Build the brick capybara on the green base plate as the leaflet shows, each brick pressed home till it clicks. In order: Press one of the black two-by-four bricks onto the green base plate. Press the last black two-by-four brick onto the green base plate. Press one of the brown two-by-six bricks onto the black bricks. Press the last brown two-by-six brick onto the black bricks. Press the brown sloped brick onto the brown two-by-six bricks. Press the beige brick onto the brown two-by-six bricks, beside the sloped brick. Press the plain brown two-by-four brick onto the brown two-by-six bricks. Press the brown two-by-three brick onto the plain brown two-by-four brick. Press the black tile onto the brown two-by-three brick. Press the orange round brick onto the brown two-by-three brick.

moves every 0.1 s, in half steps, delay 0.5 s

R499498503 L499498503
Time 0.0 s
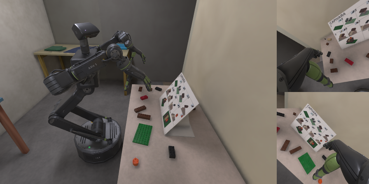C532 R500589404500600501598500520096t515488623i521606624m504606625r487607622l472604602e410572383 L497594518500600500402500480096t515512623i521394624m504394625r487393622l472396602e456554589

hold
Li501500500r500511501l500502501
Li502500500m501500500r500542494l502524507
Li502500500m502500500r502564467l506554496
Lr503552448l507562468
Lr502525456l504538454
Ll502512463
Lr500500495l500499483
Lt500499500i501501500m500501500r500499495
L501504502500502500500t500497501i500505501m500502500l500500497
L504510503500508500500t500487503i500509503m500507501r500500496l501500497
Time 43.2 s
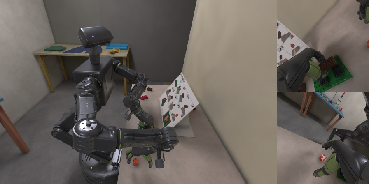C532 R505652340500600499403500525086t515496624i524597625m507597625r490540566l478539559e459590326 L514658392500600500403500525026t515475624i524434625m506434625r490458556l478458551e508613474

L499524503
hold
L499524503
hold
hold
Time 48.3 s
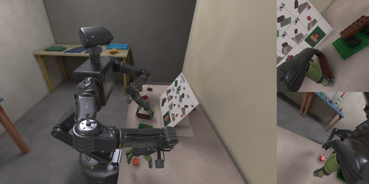C532 R505652340500600499403500525086t515496624i524597625m507597625r490540566l478539559e459590326 L512665436500600499403500524092t515508624i524401625m506401625r490460566l478461559e515619515

L498496501r500499497l500500498
L498490501
L498478505i498521502r500499497l500499498e505482497
L499458516
L501444533
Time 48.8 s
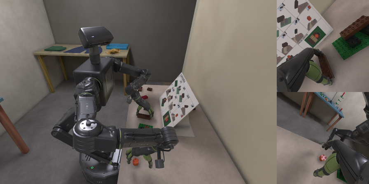C532 R505652340500600499403500525086t515496624i524597625m507597625r490540566l478539559e459590326 L512665436500600499403500524090t515506624i524401625m507401625r490460561l479460555e515619515

L502454562r500499499l500499499
L504472585
L504486585
L503494572t502463501r499499499e482486576
L502498544
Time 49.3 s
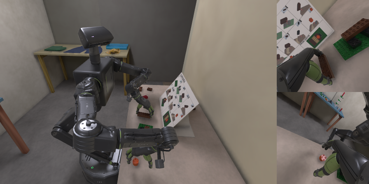C532 R505652340500600499403500525086t515496624i524597625m507597625r490540566l478539559e459590326 L512660438500600499403500524090t515506624i524401625m506401625r490459557l478459552e516616516

L500500518
hold
hold
hold
hold
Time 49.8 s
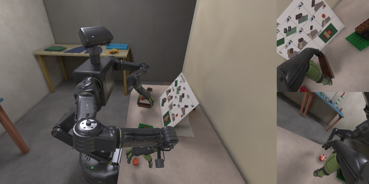C532 R505652340500600499403500525086t515496624i524597625m507597625r490540566l478539559e459590326 L514653458500600499403500524090t515506624i524401625m506401625r490458556l478458551e512611538

B500501498
B498503491
B497506482
B495510472
B494513463
B492516454
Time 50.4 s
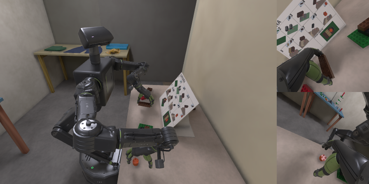C532 R505652340500600499403500525086t515496624i524597625m507597625r490540566l478539559e459590326 L514654459500600500403500524090t515506624i524401625m506401625r490457556l478458551e512611538

B491519446
B490521439
B490523434
B489525428
B489526425
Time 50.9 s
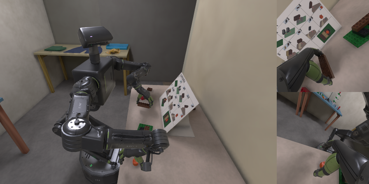C532 R491652338500600499406500534086t515496624i524597625m507597625r490540566l478539559e441590329 L511654455500600500406500534090t515506624i524401625m506401625r490457556l478458551e519611534

B488527421
B488528420
B488528420
B488528421
B488527422
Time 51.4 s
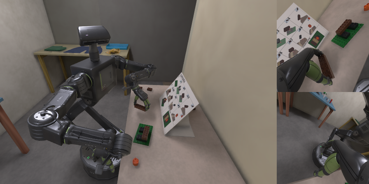C532 R456652338499600499417500556086t515496624i524597625m507597625r490540566l478539559e404590343 L504654447499600500417500556090t515506624i524401625m506401625r490457556l478458551e532611521

B488526426
B489524430
L501498502 B490522436
B491520442
B492518449
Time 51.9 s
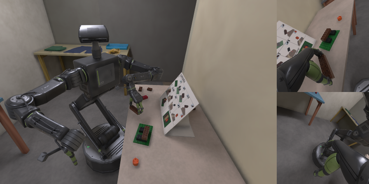C532 R418652349499600500436500577086t515496624i524597625m507597625r490540566l478539559e373590365 L495654441499600500435500576090t515506624i524401625m506401625r490457556l478458551e540611507

B493515457
B494512465
B496509475
B498505484
hold
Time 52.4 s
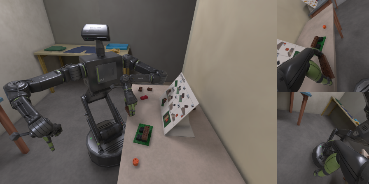C532 R387652368499600500457500590086t515496624i524597625m507597625r490540566l478539559e348590395 L484653438499600500457500590090t515506624i524401625m506401625r490457556l478458551e545611489

hold
hold
hold
Lt501464501i499521502m499519500r500499500
hold
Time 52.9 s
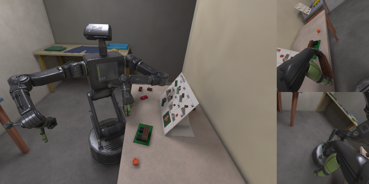C532 R375652380499600500468500595086t515496624i524597625m507597625r490540566l478539559e339590411 L480653437499600500468500595090t515506624i524401625m506401625r490457556l478458551e546611481

hold
hold
L501496502
L501494502
L504490496500506500500
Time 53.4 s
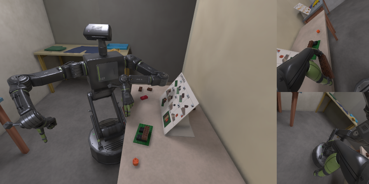C532 R374652380499600500468500595086t515496624i524597625m507597625r490540566l478539559e339590411 L479653437499600500468500595090t515507624i524401625m506401625r490457556l478458551e546611481

L511484486500512500500
L525482465500520500500
L537484444498526501500
L548486427498526501500
L556490419498526501500e514480520
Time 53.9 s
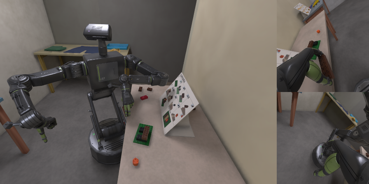C532 R374652380499600500468500595086t515496624i524597625m507597625r490540566l478539559e339590411 L479653436499600500469500595090t515507624i524402625m506401626r490457556l478458551e546611481

L557494413498528501500e511482513
L556496414498528501500
L556496416498528501500
L552498420497526499500
L542498437497526499500
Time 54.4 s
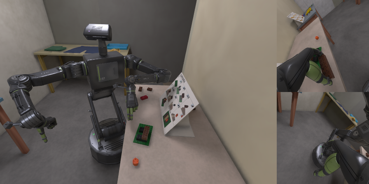C532 R374652380499600500468500595086t515496624i524597625m507597625r490540566l478539559e339590411 L490649420500600501492499600090t515507624i524402625m506401626r490457556l478458551e552606488

L530498456498524501500
L515496477498516501500
L505498493
L501498502499502498500
hold
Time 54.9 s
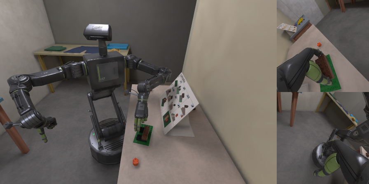C532 R374652380499600500468500595086t515496624i524597625m507597625r490540566l478539559e338590411 L503649398499600501517499598090t515507624i524402625m506401626r490457556l478458551e550604485

hold
hold
L500500504
L501504506500498500500
L501518506
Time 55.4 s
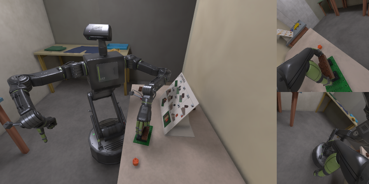C532 R374652380499600500468500595086t515496624i524597625m507597625r490540566l478539559e338590411 L505649394500600500525500597090t515507624i524402625m506401626r490457556l478458551e550604484

L500530504
L504532503
L504530503e498510501
L503520501e498506501
L501510502e499500498
Le499502498
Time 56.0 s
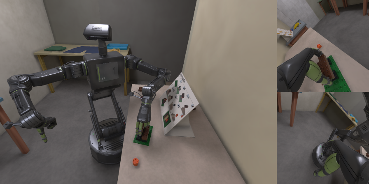C532 R374652380499600500468500595086t515496624i524597625m507597625r490540566l478539559e338590411 L505653395500600500524500597090t515507624i524402625m506401626r490457556l478458551e550606485

hold
hold
hold
L501508502t500462501i499522502m500520499
L501516502
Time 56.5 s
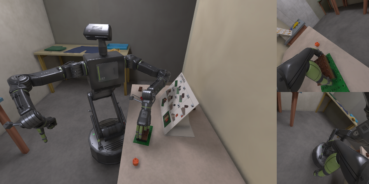C532 R374653380499600500468500595086t515496624i524597625m507597625r490540566l478539559e338590411 L506658395500600500524500597090t515507624i524402625m506401626r490457556l478458551e549608485

L502522504t501460500i499522501
L502530504
L502534504
L503532505t502457500i499520501
L503534505
L503536505
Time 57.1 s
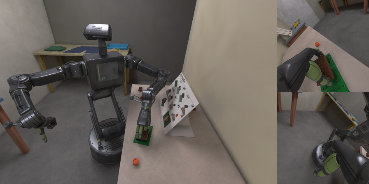C532 R374652380499600500468500595086t515496624i524597625m507597625r490540566l478539559e339590411 L506658395500600499524501597090t514507624i524402626m506402626r490457556l478458551e549608485

hold
hold
L503524505t501478503i499510501m500509500
L503514505t500499500i500500501m500501500
L503508505t500502500i500498500m500498500
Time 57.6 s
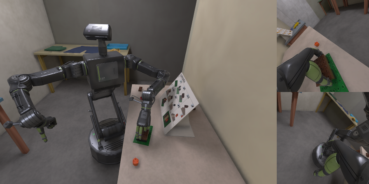C532 R374652380499600500468500595086t515496624i524597625m507597625r490540566l478539559e339590411 L505659394500600499524501597090t514508624i524403625m506403625r490457556l478458551e549609485

L503500505t500504499i500497500m500497500
Lt500504499i500498500m500494500r500501502l500501501
L502496504t501502499m500495500r500500504l500500503
L500482504t501499500m500497500r500501504l500501503
L501468506t501498501i500499500r500503504l501502506
L508454521t500498501i500498500r500503504
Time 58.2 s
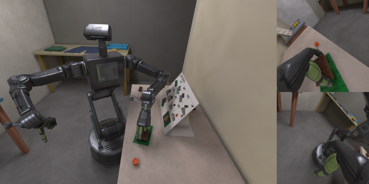C532 R374653380499600500469500595086t515496624i524597625m507597625r490540566l478539559e339590411 L506660395500600500524500597096t514511623i524400625m506400625r490457556l478458551e549609485

L514446542r500501504l500500503e526468534
L524450566r500499503l500500502
L532462587r500500502
L537468598r500500502
L539470601501500502500l501500501
